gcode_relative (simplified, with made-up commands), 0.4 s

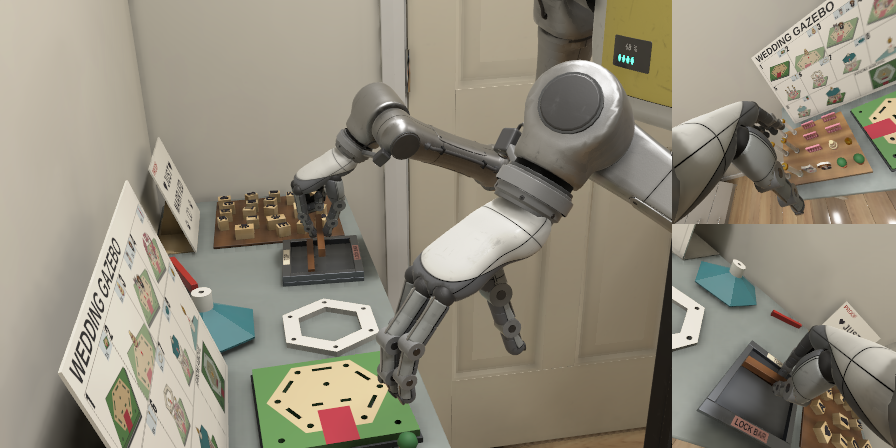R 419 -434 70, -2 -9 -100, 93 -37 1, 1, tips 16 38 134, 17 61 136, 7 49 68, -11 46 60. L 551 200 218, 0 0 -100, -100 0 0, 104, tips 9 10 133, 25 -112 135, 6 -113 135, -11 -113 131. Base. Camera 866 688 596, -36 -84 -39, -91 41 -5

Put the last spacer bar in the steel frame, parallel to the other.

T1 G91 G1 X-17.6 Y3.8 Z-11.0 A-0.4 B0.0 C1.1 S0.1
T2 G91 G1 X0.4 Y0.2 Z-0.3
